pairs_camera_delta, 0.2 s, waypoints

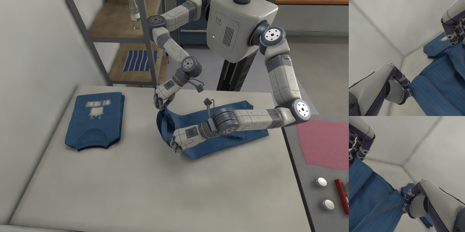R -57 -37 790, -25 66 71, -82 24 -52, 0, tips 14 37 124, 22 50 126, 5 52 126, -13 47 122, -28 49 110. L 9 114 688, -29 57 77, 94 1 35, 0, tips 15 -34 123, 21 -47 125, 5 -45 125, -13 -47 121, -28 -49 109. Base. Camera 1641, -2 -54 -84

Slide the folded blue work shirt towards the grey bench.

R: position x=+19 y=-20 z=-16 rotation rx=-0.2 ry=-1.6 rz=-0.7 grip=+1 thumb thumb_x=+6 thumb_y=+37 thumb_z=-21 index index_x=-3 index_y=-23 index_z=-13 middle middle_x=+0 middle_y=-13 middle_z=-7 ring ring_x=+0 ring_y=+0 ring_z=+0 little little_x=+0 little_y=+0 little_z=+0 | L: position x=+23 y=-21 z=-16 rotation rx=+0.3 ry=-1.5 rz=-0.3 thumb thumb_x=+5 thumb_y=-36 thumb_z=-18 index index_x=-3 index_y=+21 index_z=-11 middle middle_x=+0 middle_y=+9 middle_z=-5 ring ring_x=+0 ring_y=+0 ring_z=+0 little little_x=+0 little_y=+0 little_z=+0 | base forward=+0 left=+0 turn_left=+0.0
